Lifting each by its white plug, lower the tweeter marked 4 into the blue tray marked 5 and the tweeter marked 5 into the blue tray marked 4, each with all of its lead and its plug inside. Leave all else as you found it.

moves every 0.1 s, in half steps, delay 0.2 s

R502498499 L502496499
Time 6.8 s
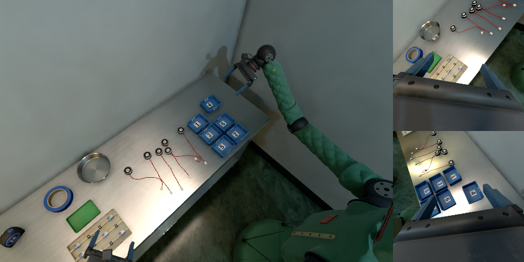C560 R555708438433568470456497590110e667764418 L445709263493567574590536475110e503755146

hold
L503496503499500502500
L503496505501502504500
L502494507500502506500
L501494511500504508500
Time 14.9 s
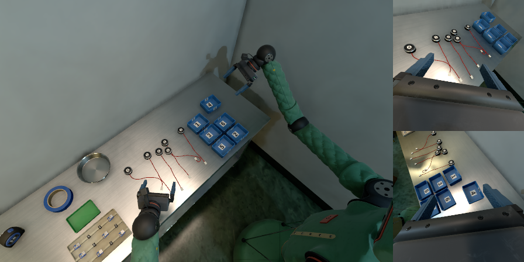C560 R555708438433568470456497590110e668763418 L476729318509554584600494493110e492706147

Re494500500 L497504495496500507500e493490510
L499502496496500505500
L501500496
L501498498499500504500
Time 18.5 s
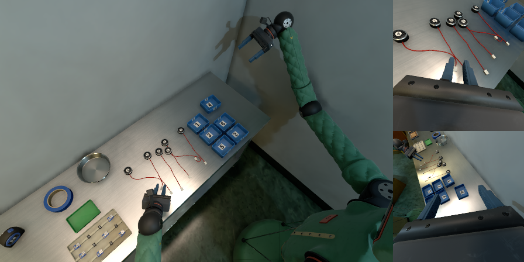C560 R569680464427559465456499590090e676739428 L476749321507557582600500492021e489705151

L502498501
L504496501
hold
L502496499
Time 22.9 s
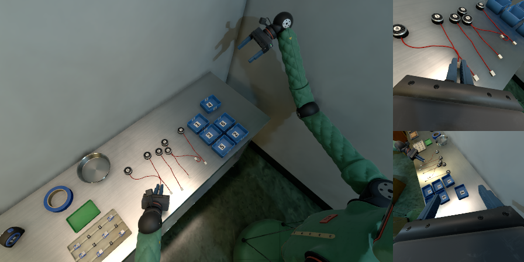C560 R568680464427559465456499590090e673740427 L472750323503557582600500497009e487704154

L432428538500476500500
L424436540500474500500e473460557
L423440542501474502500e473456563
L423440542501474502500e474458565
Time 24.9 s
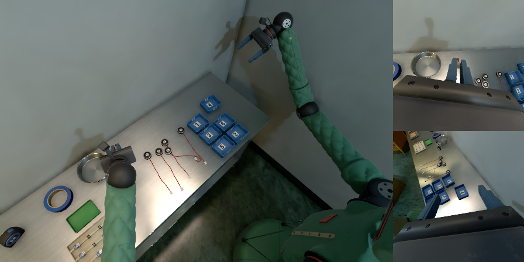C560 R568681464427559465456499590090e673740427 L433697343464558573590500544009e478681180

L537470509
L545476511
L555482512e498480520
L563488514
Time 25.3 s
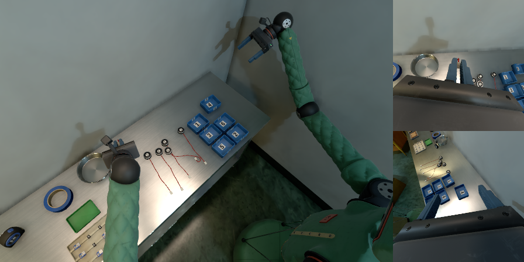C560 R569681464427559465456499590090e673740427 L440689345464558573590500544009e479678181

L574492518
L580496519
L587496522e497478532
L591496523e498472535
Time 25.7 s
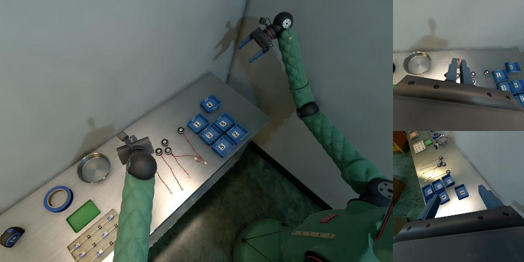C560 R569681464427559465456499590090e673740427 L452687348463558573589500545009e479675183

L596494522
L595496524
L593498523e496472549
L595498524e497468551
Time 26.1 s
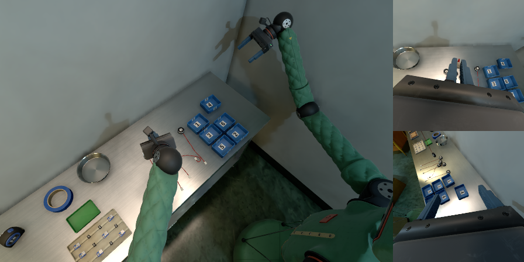C560 R569681464427559465456499590090e673740427 L473687353463558573589500545009e478670189

L594496521e499470554
L594496521e500468556
L595496524e502464563
L595496524e503466568
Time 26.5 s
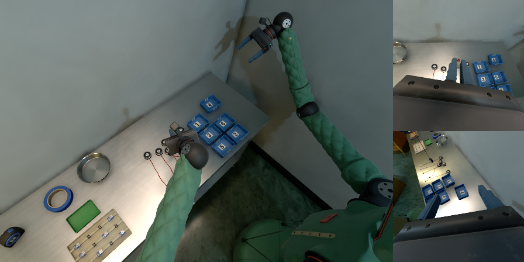C560 R568681464427559465456499590090e673740427 L491687358463558573589500545009e479664196

L596498522e504466570
L594496521e508464573
L593496523e511462576
L591498523e514464579
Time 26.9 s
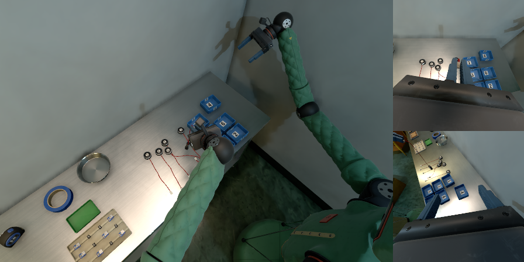C560 R569681464427559465456499590090e673740427 L511687363463558573589500545009e480656208

L590498520e515466577
L584496519e515470575
L575496516e517474570
L566498515e516478565
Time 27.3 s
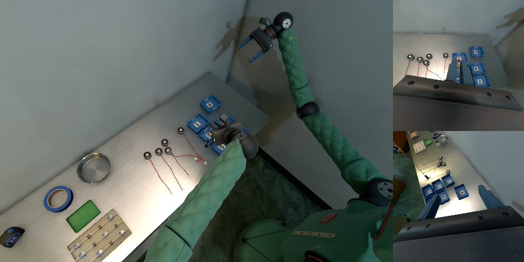C560 R569681464427559465456499590090e673740427 L533687369463558573589500545009e484645226

L557498513e517482557
L547498510
L538496507
L530496505
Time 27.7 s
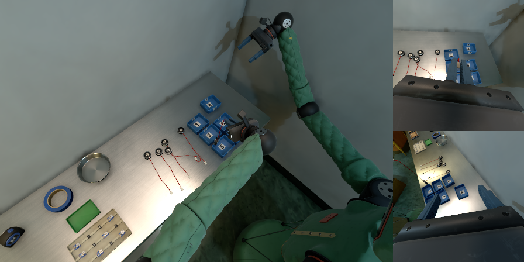C560 R569681464427559465456499590090e673740427 L545687372463558573589500545009e487640234

L518498501
L511498499
L504496499
hold
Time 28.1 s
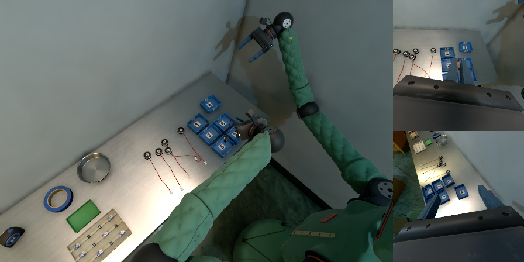C560 R569681464427559465456499590090e673740427 L552687374464558573590500545009e489638240

hold
hold
hold
hold
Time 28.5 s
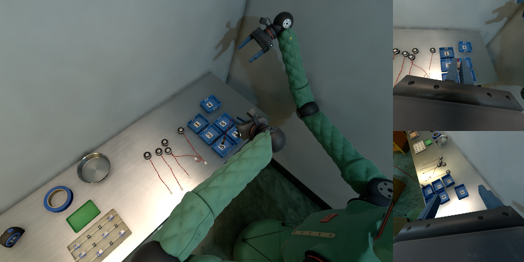C560 R569681464427559465456499590090e673740427 L553687374464558573590500544009e490638241

L498498493
hold
hold
hold
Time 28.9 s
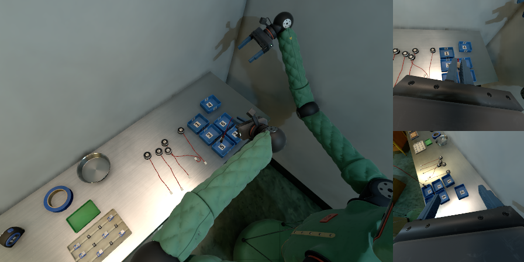C560 R569681464427559465456499590090e673740427 L552687374464558573590500544009e489638240

hold
hold
hold
hold
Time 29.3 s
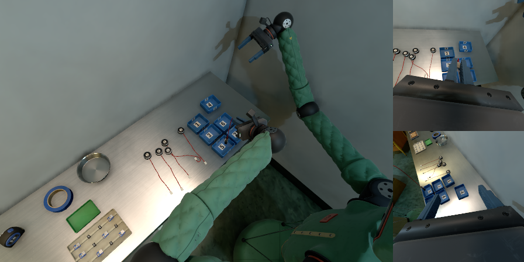C560 R569681464427559465456499590090e673740427 L552687374464558573590500544009e489638240

hold
hold
hold
hold
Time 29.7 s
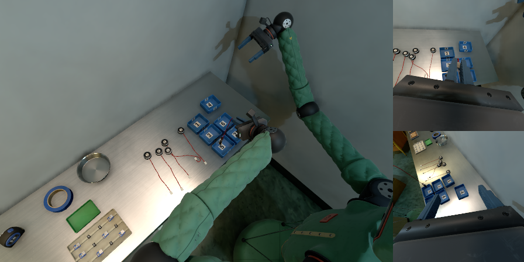C560 R569681464427559465456499590090e673740427 L552687374464558573590500544009e489638240

hold
hold
hold
hold
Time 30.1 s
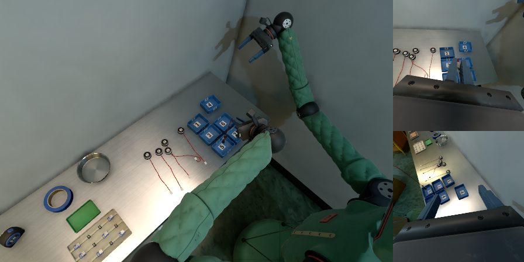C560 R569681464427559465456499590090e673740427 L552687374464558573590500544009e489638240

hold
hold
hold
hold
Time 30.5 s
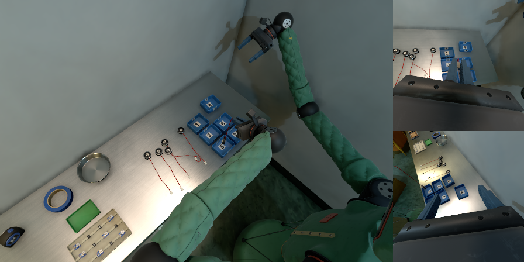C560 R569681464427559465456499590090e673740427 L552687374464558573590500544009e489638240

hold
hold
hold
hold
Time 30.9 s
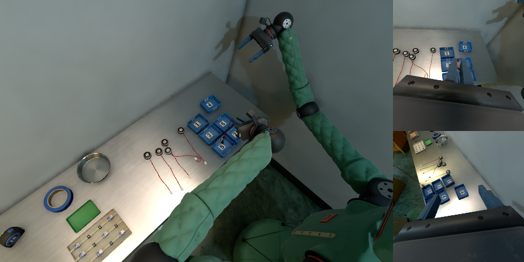C560 R569681464427559465456499590090e673740427 L552687374464558573590500544009e489638240

hold
L501508498500498500500
L501520498500494500500e500504521
L500538500502490501500e501508534
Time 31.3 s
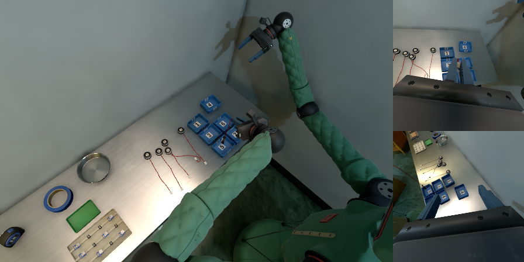C560 R569681464427559465456499590090e673740427 L552687374464558573590500544009e489638240

L502554499502486501500e500514548
L518562497500484500500e506514564
L536554490500484500500e515506571
L560538480e523496571
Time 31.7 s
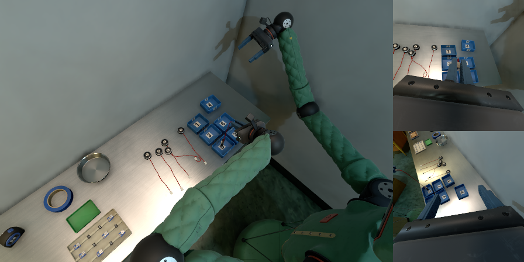C560 R569681464427559465456499590090e673740427 L552696374459557571586500551009e490639246

L577520473e528486562
L585516467e531484563
L583520466e535490566
L578528475500498500500e538494578
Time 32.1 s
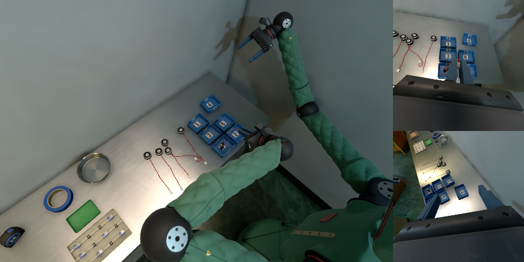C560 R569681464427559464456499590090e673740427 L564705371454557568582500557009e495636259

L572536488500494500500e544500590
L561546512500488500500e552510607
L542554535498482499500e551524611
L524556553498480499500e545534603
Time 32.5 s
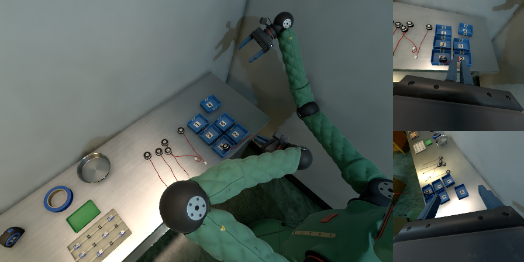C560 R569681464427559465456499590090e673740427 L582711366452557567581500558009e505632276

L511554562500482500500e538542590
L501546567502484501500e529544573
L494542571502484501500e524544566
L486536575500484500500e522544559
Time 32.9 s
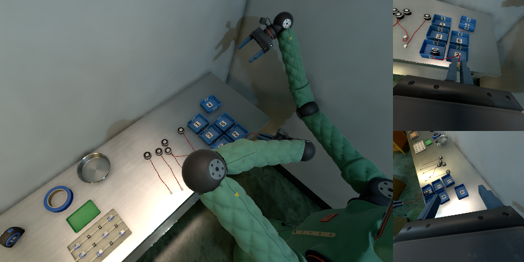C560 R569681464427559464456500590090e673740427 L588724377443558559572501569009e516637298

L480532575500484500500e518544551
L474530576502484501500e516544546
L466528571502484499500e513544541
L459526569502482499500e510544536
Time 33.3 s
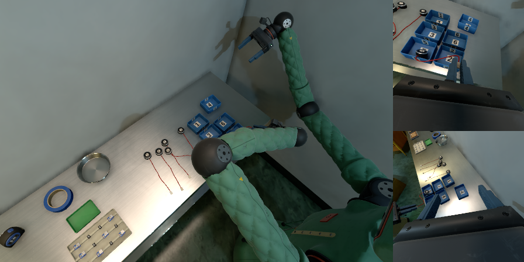C560 R569681464427559465456499590090e673740427 L585733394436557551563501578009e522645310

L452524565500482500500e507544531
L441522560500482500500e503542526
L433516549502482501500
L422510538500480500500
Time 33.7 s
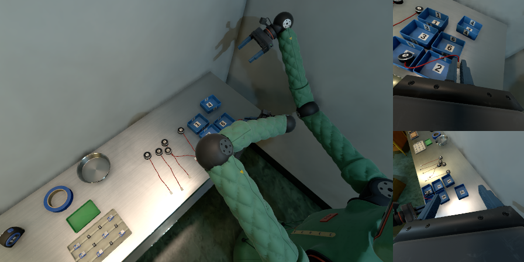C560 R569681464427559465456499590090e673740427 L577740410430557542552501586009e525653317

L415506525501480498500
L412502509501480496500
L409500496499480496500e471520485
L411498484499482496500
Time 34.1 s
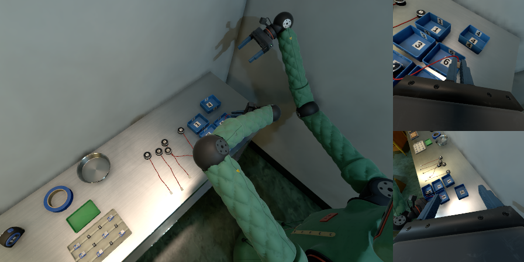C560 R569681464427559465456499590090e673740427 L560743419425558531538500592009e522658318

L414498475499482496500
L419498464499482496500
L422498454499482496500
L425498443499480496500e461512462
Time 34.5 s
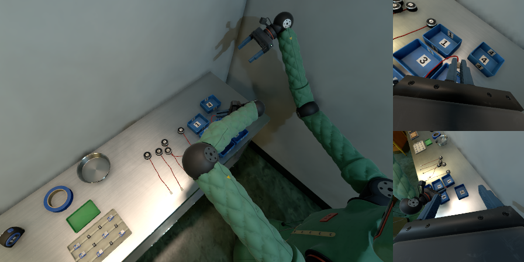C560 R569681464427559465456499590090e673740427 L541744417423561520524500597009e514660311

L434498435498480493500e464508460
L447496426498480493500
L455496418498480491500
L468498411501480490500
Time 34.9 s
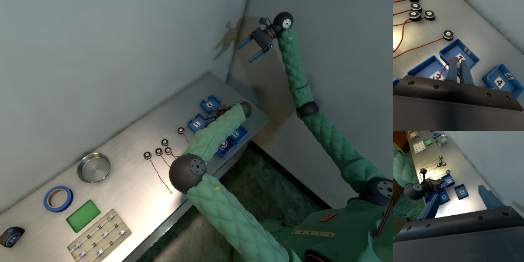C560 R569681464427559465456499590090e673740427 L525744405424564508510500599009e505660301

L482498411501480490500
L496498407498480491500e471508456
L510498409498480491500e474504459
L524496411501482490500e477508464
